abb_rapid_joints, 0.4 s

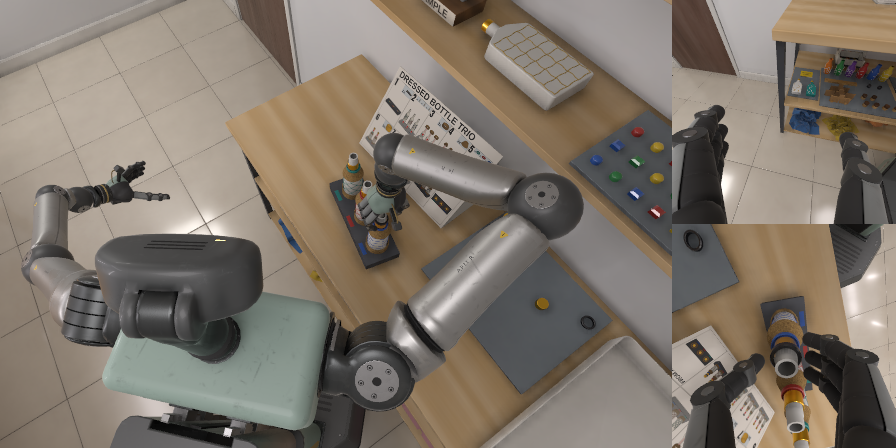R joints 123 40 -126 118 -66 16 47, 471 -207 222, 0 1 -100, -46 89 1, 46, tips 0 -32 145, 23 30 146, 0 32 146, -23 30 146. L joints 19 57 -13 42 -58 28 100, 565 576 17, 69 -46 -56, -58 -81 -6, 126, tips 0 76 145, 23 -74 146, 0 -73 147, -23 -74 147. Torso joints 752. Base. Camera -6 -199 1155, 42 10 -90, 19 -98 -3
T_ROB_R: MoveAbsJ [123.5,39.6,-125.7,118.4,-66.0,16.2,47.0], vmax, fine, tool0;
T_ROB_R: g_MoveTo 46.1;
T_ROB_R: Set_thumb [0.0,-31.9,145.0];
T_ROB_R: Set_index [23.0,29.6,146.4];
T_ROB_R: Set_middle [0.0,31.9,146.4];
T_ROB_R: Set_ring [-23.0,30.0,146.3];
T_ROB_L: MoveAbsJ [18.9,57.1,-12.9,42.4,-58.4,27.8,99.7], vmax, fine, tool0;
T_ROB_L: g_MoveTo 126.1;
T_ROB_L: Set_thumb [0.0,75.5,145.1];
T_ROB_L: Set_index [23.0,-73.9,146.5];
T_ROB_L: Set_middle [0.0,-73.3,147.0];
T_ROB_L: Set_ring [-23.0,-74.5,146.5];
Set_torso [752.0];
Set_base [0.0,0.0,0.0];

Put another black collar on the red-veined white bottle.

T_ROB_R: MoveAbsJ [129.5,41.5,-125.1,119.3,-69.1,21.6,45.7], vmax, fine, tool0;
T_ROB_R: g_MoveTo 51.0;
T_ROB_R: Set_thumb [0.0,-34.5,145.0];
T_ROB_R: Set_index [23.0,33.3,146.4];
T_ROB_R: Set_middle [0.0,33.3,146.5];
T_ROB_R: Set_ring [-23.0,33.0,146.3];
T_ROB_L: MoveAbsJ [18.7,57.1,-12.7,42.6,-58.4,27.7,99.8], vmax, fine, tool0;
T_ROB_L: Set_thumb [0.0,75.5,145.3];
T_ROB_L: Set_index [23.0,-73.9,146.8];
T_ROB_L: Set_middle [0.0,-73.3,147.2];
T_ROB_L: Set_ring [-23.0,-74.1,146.7];
